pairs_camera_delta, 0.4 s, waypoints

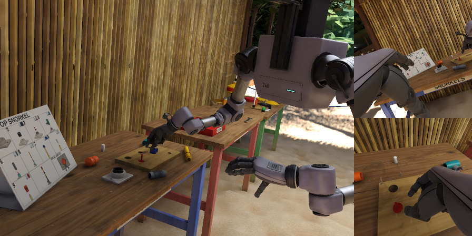R -128 137 1580, -49 86 -17, -52 -12 85, 11, tips 15 28 124, 22 65 126, 5 43 74, -11 40 66, -27 37 59. L 208 191 1007, -57 57 59, 68 73 -5, 96, tips 15 12 123, 26 -105 124, 5 -106 125, -16 -106 122, -40 -102 103. Base. Camera 587, 11 -97 -22

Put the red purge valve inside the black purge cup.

R: position x=-33 y=+35 z=-16 rotation rx=+0.4 ry=+0.1 rz=-0.3 thumb thumb_x=+0 thumb_y=-1 thumb_z=+0 index index_x=+0 index_y=+0 index_z=+0 middle middle_x=+0 middle_y=+0 middle_z=-1 ring ring_x=+0 ring_y=+0 ring_z=-1 little little_x=+0 little_y=+0 little_z=+0 | L: position x=+0 y=+0 z=+0 | base forward=+0 left=+0 turn_left=+0.0
